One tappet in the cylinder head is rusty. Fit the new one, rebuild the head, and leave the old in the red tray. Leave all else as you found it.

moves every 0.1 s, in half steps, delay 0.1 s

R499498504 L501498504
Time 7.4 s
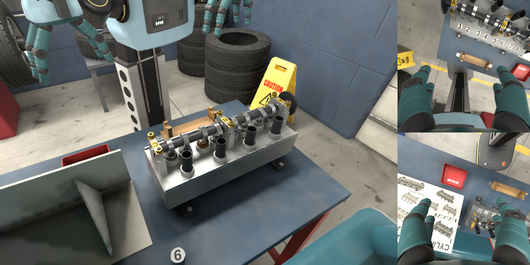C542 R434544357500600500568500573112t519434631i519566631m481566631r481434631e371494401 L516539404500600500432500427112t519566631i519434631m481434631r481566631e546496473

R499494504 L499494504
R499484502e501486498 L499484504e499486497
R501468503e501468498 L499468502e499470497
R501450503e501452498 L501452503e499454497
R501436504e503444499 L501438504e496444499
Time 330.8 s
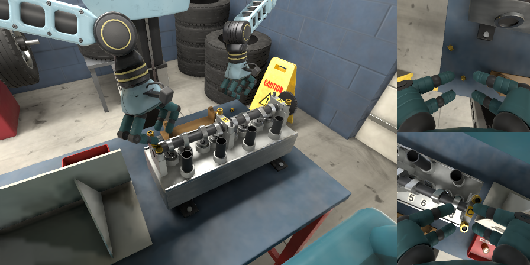C542 R474580339523596482439500421026t519479609i519521609m481521609r481479609e390502340 L532605421511598486421501438026t519521609i519479609m481479609r481521609e563528491

Le528464469
Le523470470
Le522470471
Le518474473
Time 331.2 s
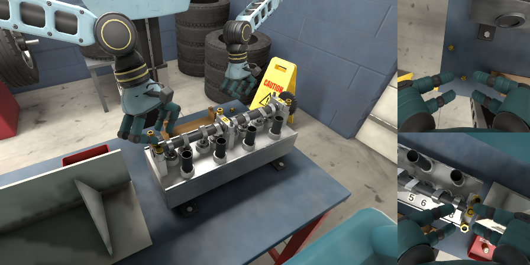C542 R474580339523596482439500421026t519479609i519521609m481521609r481479609e390502340 L533605421511598486421500438026t519521609i519479609m481479609r481521609e568522486

Le517474475
Le515476474
Le513478473
Le515476471
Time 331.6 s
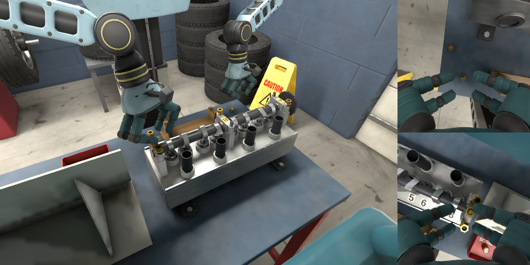C542 R474580339523596482439500421026t519479609i519521609m481521609r481479609e390502340 L533605421511598486422500438026t519521609i519479609m481479609r481521609e571518481

Le512478475
hold
hold
hold
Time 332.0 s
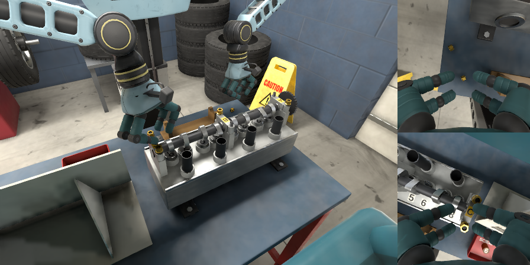C542 R474580339523596482439500421026t519479609i519521609m481521609r481479609e390502340 L533605421511598486421500438026t519521609i519479609m481479609r481521609e573514477

hold
hold
Lt500501501i500499501m500499501r500501501
Lt500507509i500493509m500493509r500507509
Lt500521518i500478519m500477519r500522519
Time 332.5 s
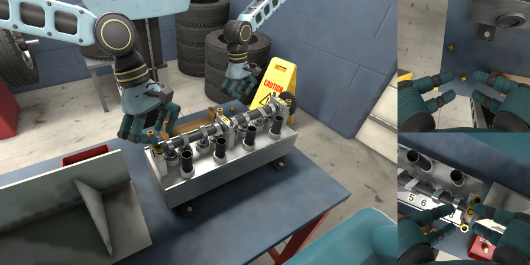C542 R474580339523596482439500421026t519479609i519521609m481521609r481479609e390502340 L533605421511599487421500438027t519522610i519479610m481479610r481522610e573514477

Lt500535520i500463521m500463520r500537520
Lt500534513i500467514m500467514r500533514
Li500474504m500474504r500526504
Lt500511499
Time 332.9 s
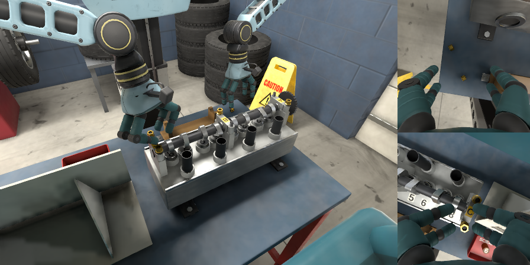C542 R474580339523596482439500421026t519479609i519521609m481521609r481479609e390502340 L533605421511599487421500438099t519559632i519444632m481444632r481556632e573514477

Lt500505499
Li500497500
L499500502500498500500t500492500i500510500m500509500r500491500
L501500503500488500500t500488500i500513500m500513500r500487500
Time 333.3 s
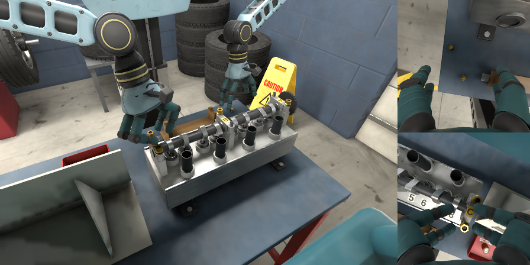C542 R474580339523596482439500421026t519479609i519521609m481521609r481479609e390502340 L533605421511599487421500438112t519566631i519434631m481434631r481565631e573514477

L499502504500478500500t500489500i500512500m500512500r500488500
L500502507500470500500t500489500i500511500m500512500r500488500
L500502507500468500500t500489500i500512500m500512500r500488500
L500502507500466500500t500489500i500512500m500512500r500488500
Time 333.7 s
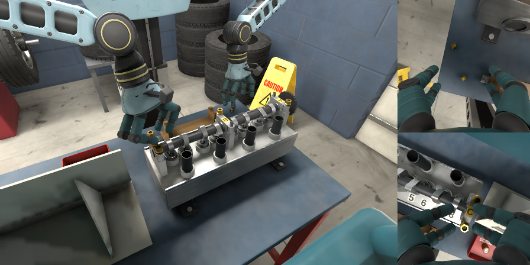C542 R474580339523596482439500421026t519479609i519521609m481521609r481479609e390502340 L533605422512599488428500431088t519552631i519448631m481448631r481552631e573515477

L499504509498466499500t500489500i500512500m500512500r500488500
L499506509498466499500t500489500i500512500m500512500r500488500
L499506509500468500500t500489500i500512500m500512500r500488500
L500508507500470500500t500488500i500512500m500512500r500488500
